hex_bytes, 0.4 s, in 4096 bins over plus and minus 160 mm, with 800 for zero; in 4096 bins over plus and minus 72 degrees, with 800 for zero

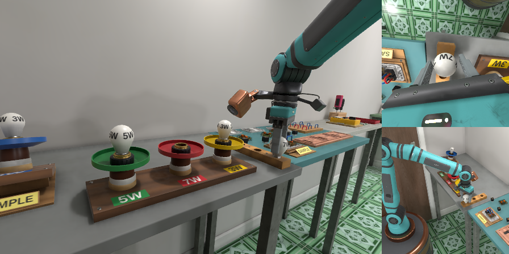R 272 162 549, 0 100 -1, -61 0 -79, 64. Camera 978, 1 21 98, 100 -5 0

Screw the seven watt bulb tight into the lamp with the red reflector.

8058007DD80080080096A
